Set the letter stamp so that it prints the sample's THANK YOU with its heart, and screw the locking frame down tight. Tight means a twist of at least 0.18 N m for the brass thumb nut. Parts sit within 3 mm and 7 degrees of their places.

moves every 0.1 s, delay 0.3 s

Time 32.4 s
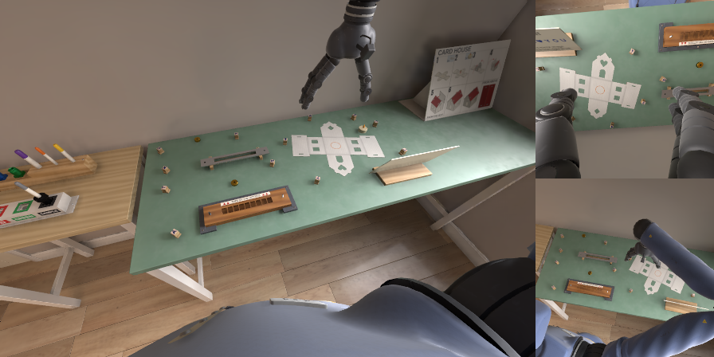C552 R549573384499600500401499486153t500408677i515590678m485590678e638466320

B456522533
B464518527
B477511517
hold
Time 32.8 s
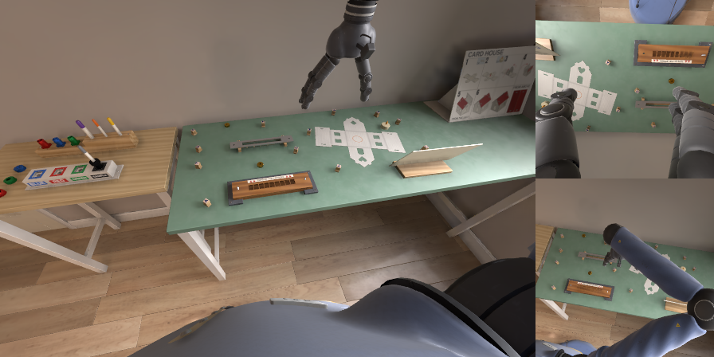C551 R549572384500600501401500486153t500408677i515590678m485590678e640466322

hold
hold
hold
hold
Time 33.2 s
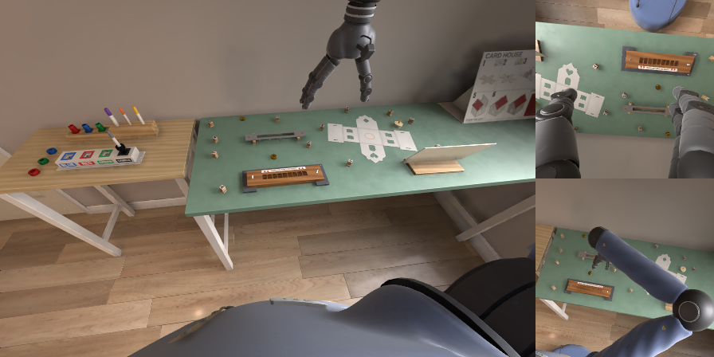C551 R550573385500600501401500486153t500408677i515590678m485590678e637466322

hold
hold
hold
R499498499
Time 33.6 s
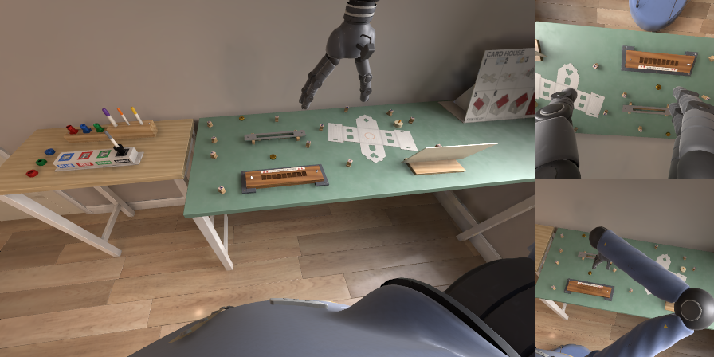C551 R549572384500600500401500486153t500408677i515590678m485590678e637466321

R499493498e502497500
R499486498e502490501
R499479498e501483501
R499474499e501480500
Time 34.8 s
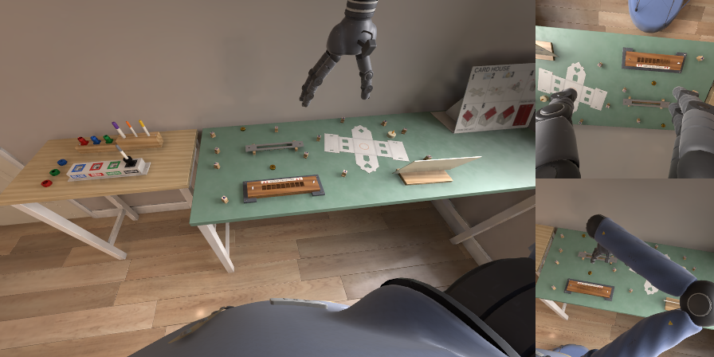C551 R549571384500600500401500486153t500408677i515590678m485590678e637466320

hold
hold
hold
R499498499
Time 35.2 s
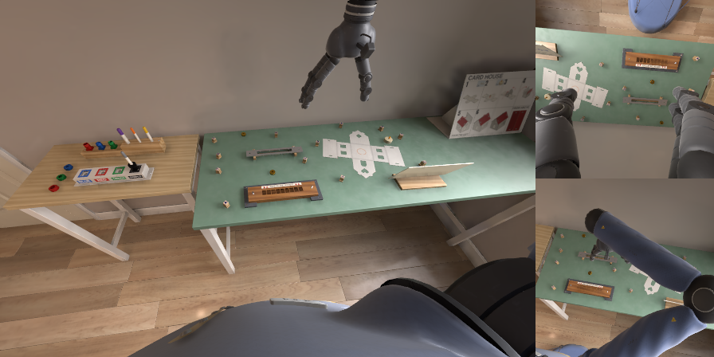C551 R549572384500600500401500486153t500408677i515590678m485590678e637466321

hold
R498498499t500507500i500494500m500494500
R496498499500498500500t500512500i500488500m500488500
R491500499500495500500t500511500i500489500m500489500
R481502500500489500500t500509499i500490499m500490499
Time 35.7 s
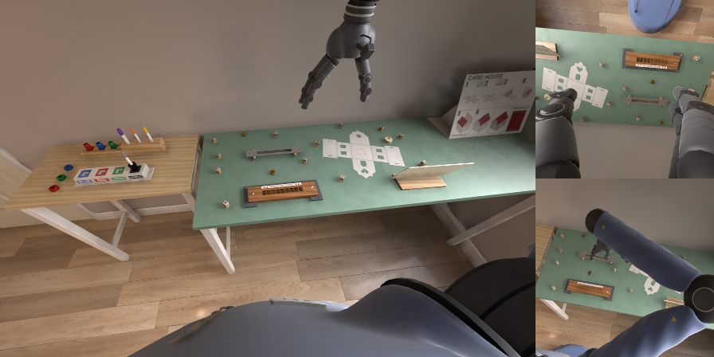C551 R549572384500600500401500486153t500408677i515590678m485590678e637466321

R472504501500483500500t500507499i500490499m500490499
R465507502500480500500t500506500i500489500m500489500e476495517
R462511502500478501500t500506500i500488500m500488500e473496519
R462516502500476501500t500507500i500488500m500488500e473500522
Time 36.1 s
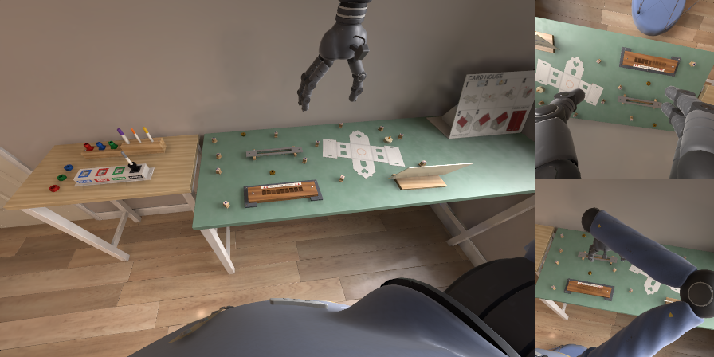C551 R543573385500600500403500474130t500423677i515575678m485575678e633465323

R462520502500476501500t500508500i500488500m500488500e472504524
R462526502500477501500t500508500i500488500m500488500e470507526
R462530502500477501500t500508500i500488500m500488500e469510527
R461535502500476501500t500509500i500488500m500488500e467514529
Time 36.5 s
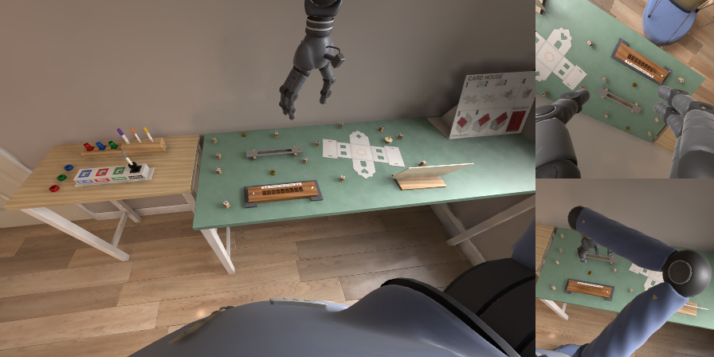C551 R527580386500600499418500443107t500431677i515561678m485561678e621463332

R461539502500476501500t500509500i500488500m500488500e465517530
R462542502500477501500t500510500i500488500m500488500e463519530
R462545502500477501500t500509500i500488500m500488500e461521529
R462547502500477501500t500511500i500488500m500488500e459524529
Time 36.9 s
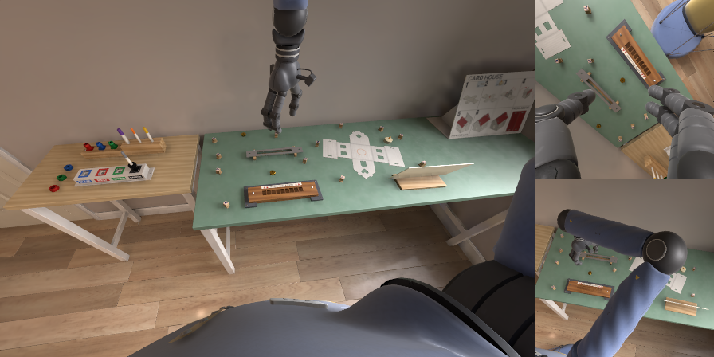C551 R511595388500600498444499417083t500441677i515546678m485546678e605466344

R462547502500477501500t500512500i500488500m500488500e457526528
R462547502500476501500t500512500i500489500m500489500e456527525
R461546503500476501500t500512500i500495500m500495500e459533525
R461542502500477501500t500512500i500496500m500496500e465541526
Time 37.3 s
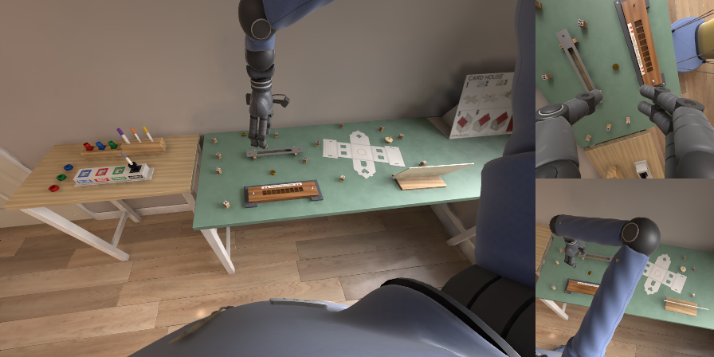C551 R494616389501600497477497403056t500453677i515532678m485532678e586474356

R462539502501477501500t500512500e463538522
R462535502501477501500t500502499i500497499m500497499e457527514
R461530503501476500500t500507498i500492498m500492498e458528512
R462524503501476500500t500501500i500499500m500499500e465532512
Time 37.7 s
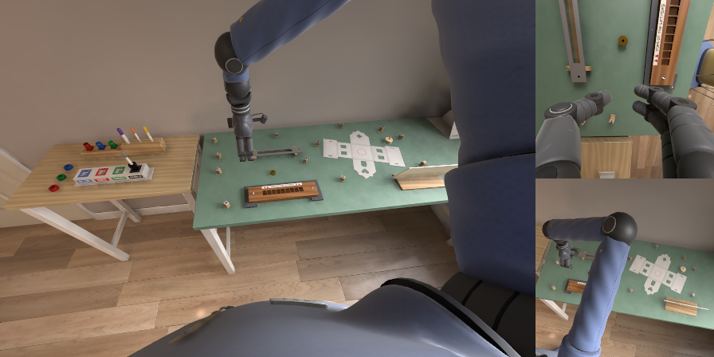C551 R477635390502600496513496401033t500468677i515524678m485524678e567487367

R462520503500477500500t500507498i500497499m500497499
R462515503500477501500t500499501i500503501m500503501
R463511502501478501500t500501500i500501500m500501500
R468507501501480500500t500504499i500497499m500497499
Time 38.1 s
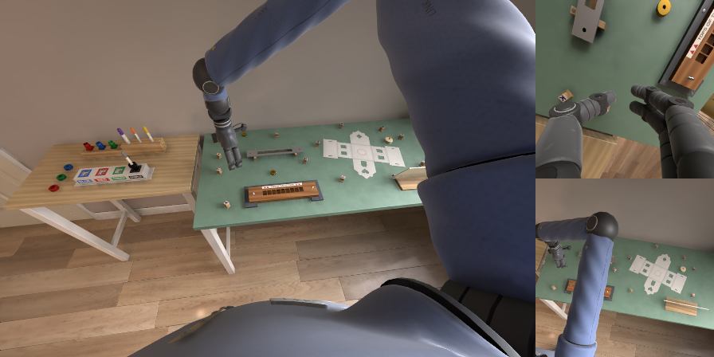C551 R461649392504600497548496412023t500474676i515520677m485520677e549500373

R475504501501485500500t500508497i500494498m500494498
R485502500501491500500t500499501i500502501m500502501
R494501500500496500500t500497502i500505502m500505502
hold
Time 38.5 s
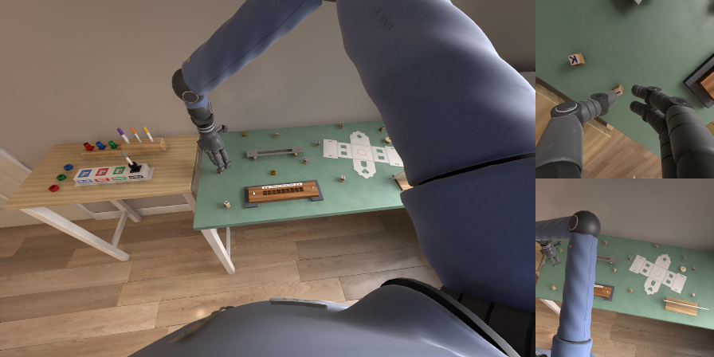C551 R446654393505600498573495432019t500477675i515519677m485519677e531504372

R499499499
hold
hold
hold
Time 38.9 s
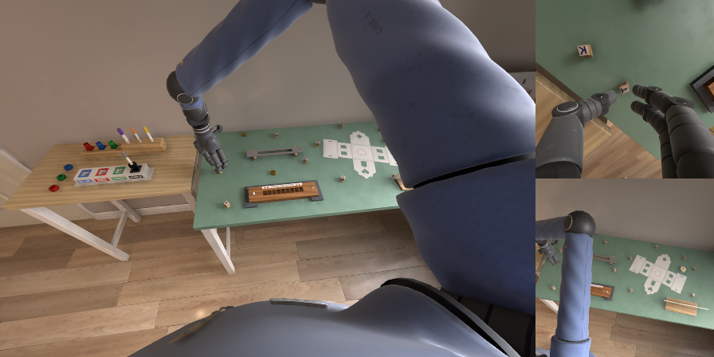C551 R443655394505600499577495436023t500476676i515522678m485522678e526504371

hold
hold
R499498498
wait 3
R499502499500499500500
R499505499500498500500
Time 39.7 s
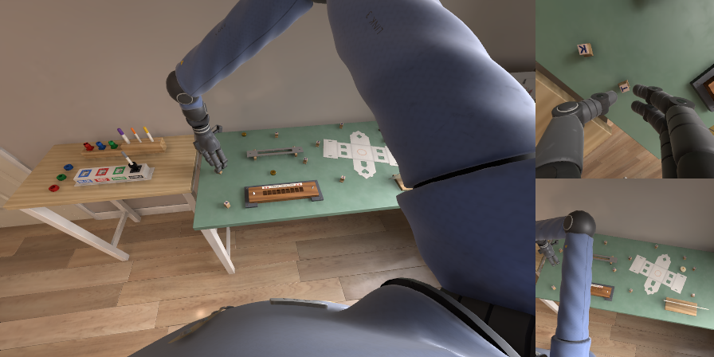C551 R443654393505600499577496436024t500476676i515522678m485522678e527504371

R499509499
R499511499501499500500e501515505
R499511499e504520507
R500510499e504520507
R500507499500500500500
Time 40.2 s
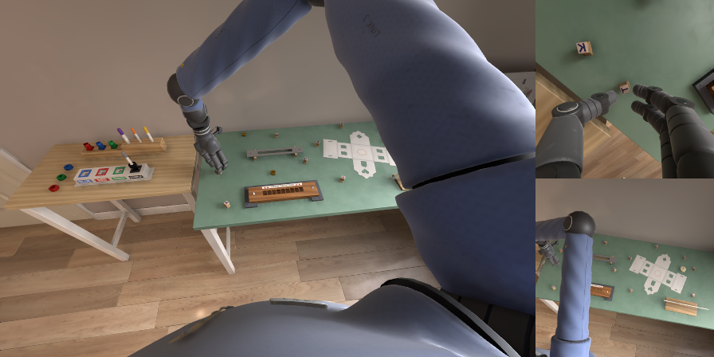C551 R443657393505600498578495437024t500476676i515522678m485522678e526506372

hold
R499500498
Rt500504500i500495500m500495500
hold
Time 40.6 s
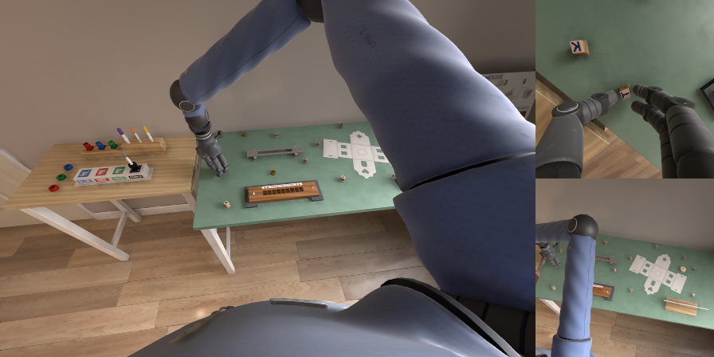C551 R443661394504600499578496438024t500476676i515522678m485522678e528512374

R499499499t500505500i500494500m500494500
Rt500504500i500494500m500494500
Rt500504500i500494500m500494500
Rt500504501i500494500m500494500
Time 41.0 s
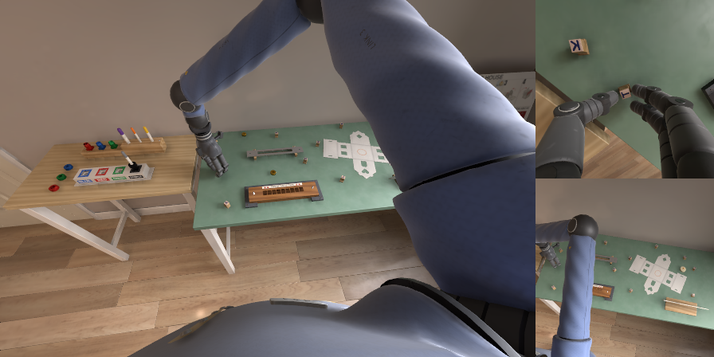C551 R443662393504600499578496438018t500479676i515519678m485519678e528513374

Rt500499500i500499499m500494499
Ri500500499m500494500
Rt500504498i500495498m500499499
Rt500508497i500493498m500498498
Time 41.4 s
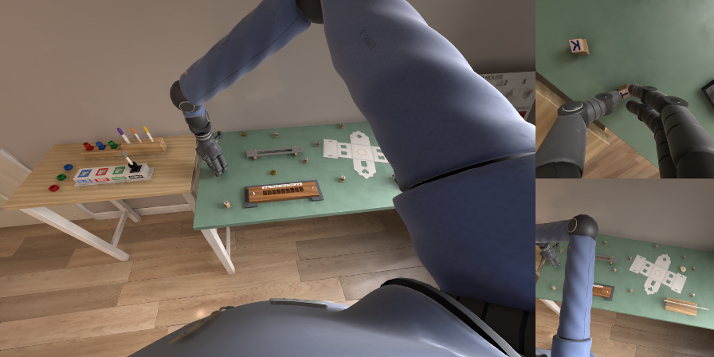C551 R443662393504600499578496438009t500482677i515515679m485513678e527513374

Rt500511497i500491498m500497498
Rt500509497
Ri500490497
Rt500506498i500489496
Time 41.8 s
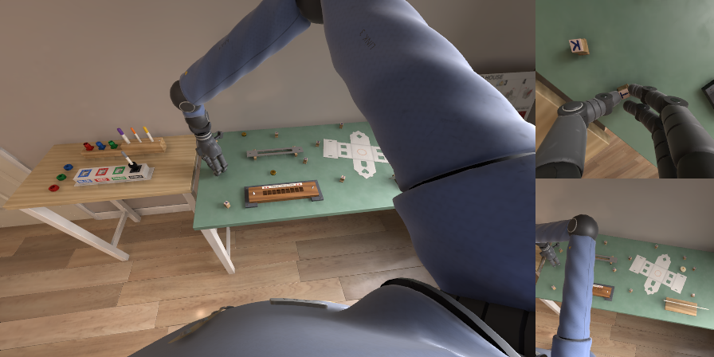C551 R443662393504600499578496438006t500483676i515514678m485508677e527513374

hold
hold
R499497499
R501493499
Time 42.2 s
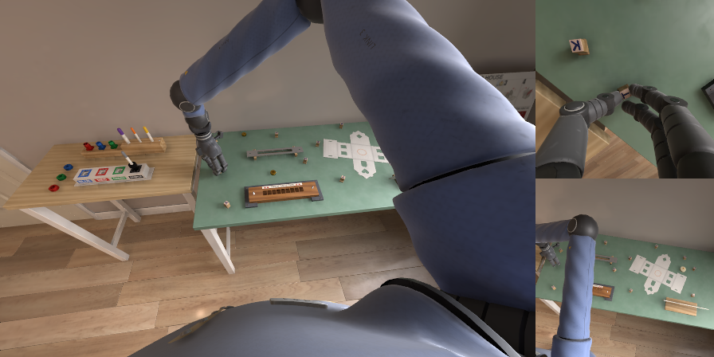C551 R443662393504600499578496438003t500485676i515515679m485505676e527513374

R506486497500502499500
R514479494501506499500
R530476491502513498500
R545476487502519496500
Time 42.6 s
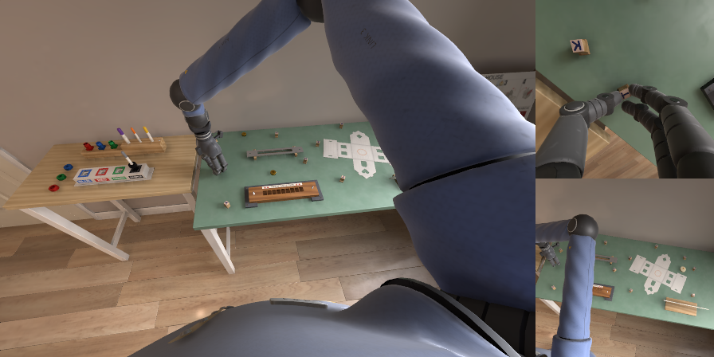C551 R443660393504600499578496438003t500485676i515515679m485505676e528512374

R554483484502523494500e538488501
R559489483502526494500e538490500
R560496482501526493500
R561498482500526493500
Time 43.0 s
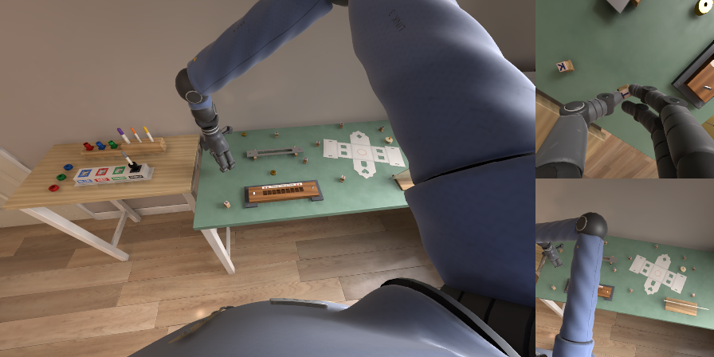C551 R456651390507600500565496425003t500485676i515515679m485505676e540505374

R561499482499527493500
R562499482499527493500e542503499
R562499482498526493500e542503497
R561499483498526493500e546504495
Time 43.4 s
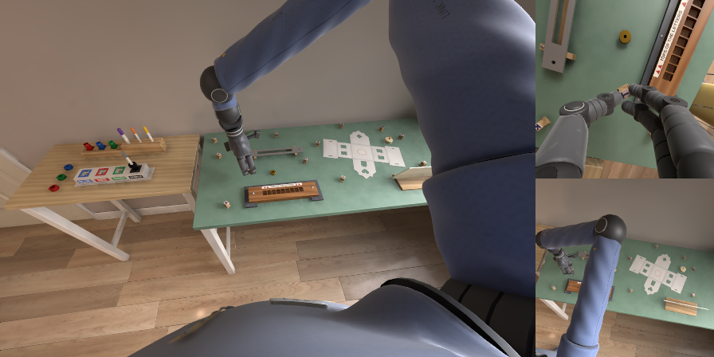C551 R483649382515599498531494405003t500485676i515515679m485505676e559502374

R560500484497526493500e547507494
R555500484497524494500
R543502488497518495500
R529506491498512496500
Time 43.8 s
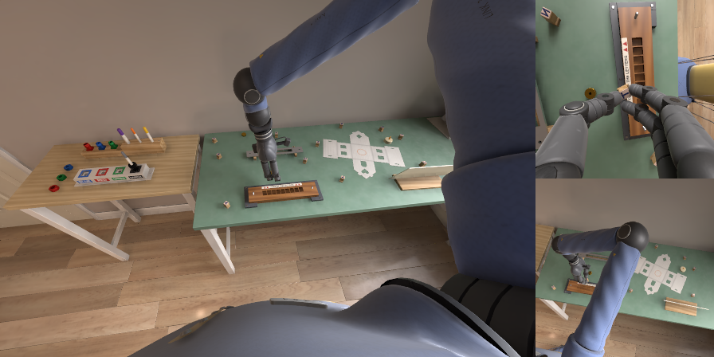C551 R510649375521597489491491401003t500485676i515515679m485505676e579503372

R513508495499507497500
R504508498
R500505499
R499503499
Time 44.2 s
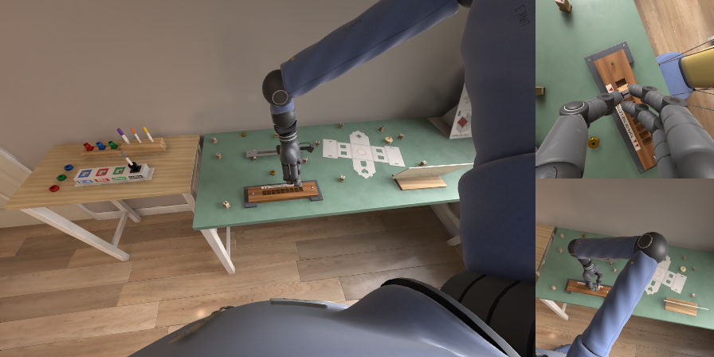C551 R529650370523595480463489408003t500485676i515515679m485505676e596506369

hold
hold
hold
hold
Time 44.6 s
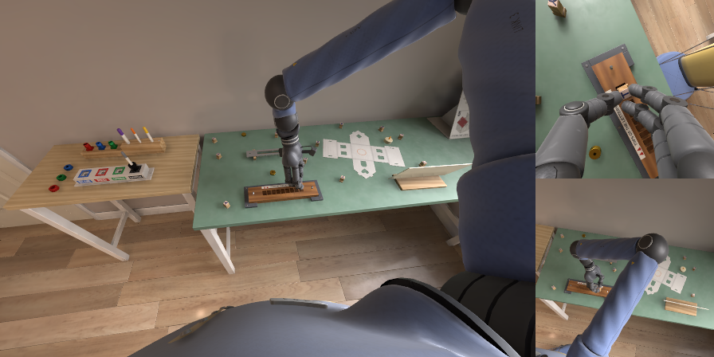C551 R530653369524595478461489409003t500485676i515515679m485505676e596508370

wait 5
R500501499
R502503499499501501500
R502503499499502501500
R502503500
R501503500500501500500
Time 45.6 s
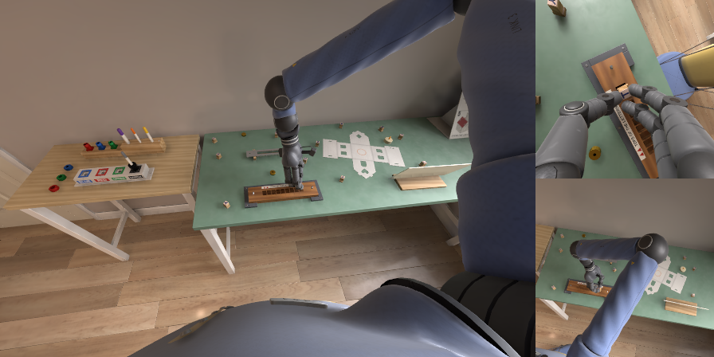C551 R530654369524595479461489409003t500485676i515515679m485505676e596509370

R500503499
R499502499
R499501499t500506498i500488495
R498501499
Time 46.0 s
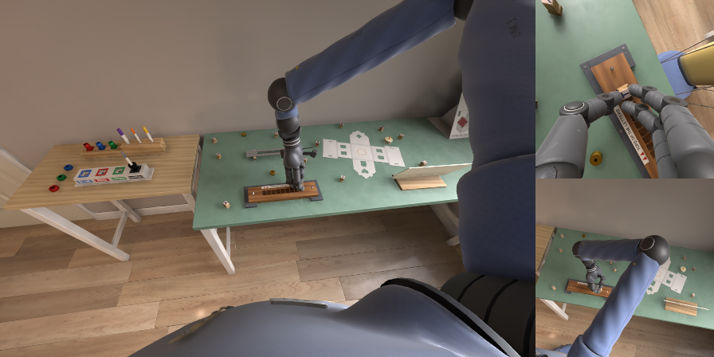C551 R531656370522595477459488410003t500485676i515515679m485505676e598511370

R497500500e497500501
R497499501
R497498501
R498499500501500503500
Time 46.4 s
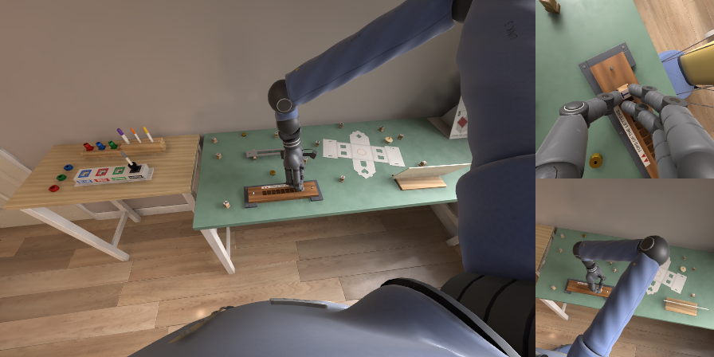C551 R531657370522595477459488410003t500484677i515514679m485505676e598512371

R501499498503500506500e529509493
R503499497505500508500e542519490
R504500496506500510500
R504501496506500510500
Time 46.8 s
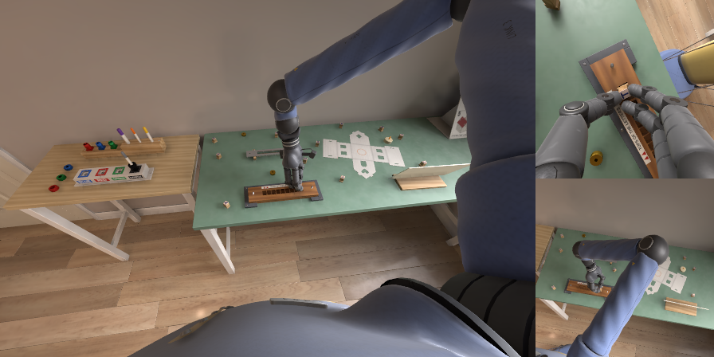C551 R531657370521595477459487410003t500484677i515514679m485505676e599511370

R502500496505500509500
R501500497504500507500
R501500498503500505500
hold
